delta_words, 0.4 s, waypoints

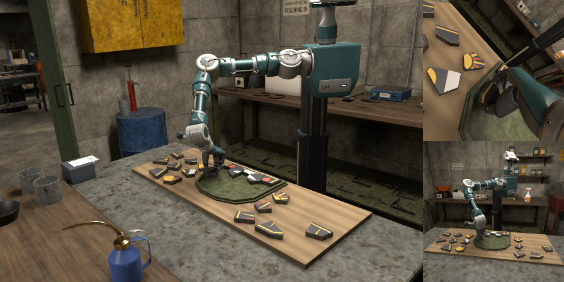R -30 582 1332, 0 100 0, 57 0 82, 51, tips 15 14 124, 23 81 126, 6 78 125, -10 43 56, -22 42 51. Base. Camera 636, -2 32 95, 100 6 0

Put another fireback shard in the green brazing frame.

R left 2 down 8 away 1 tipaway 0 close 15t503538489i499480497m500481494r500500500l501499500 B500500500
